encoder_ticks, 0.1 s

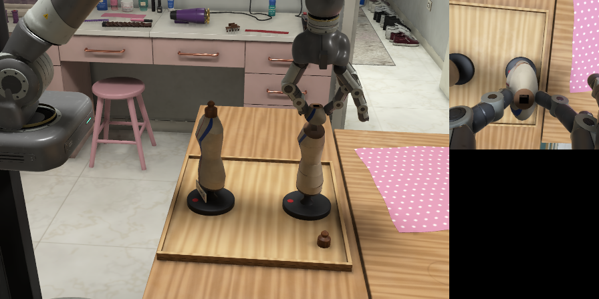R joints -7 34 -18 72 -6 90 -43, 702 -1 265, 3 17 -99, 100 4 4, 29, tips 0 -28 176, 30 95 176, 0 25 178, -30 94 176. Torso joints 775. Camera 615 -1106 722, -9 88 -46, 99 10 1
1969,2438,1843,2865,1977,3077,1564,29,0,-28,176,30,95,176,0,25,178,-30,94,176,775

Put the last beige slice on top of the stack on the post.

1968,2442,1845,2879,1988,3052,1570,15,0,-13,171,30,95,176,0,3,170,-30,94,176,775
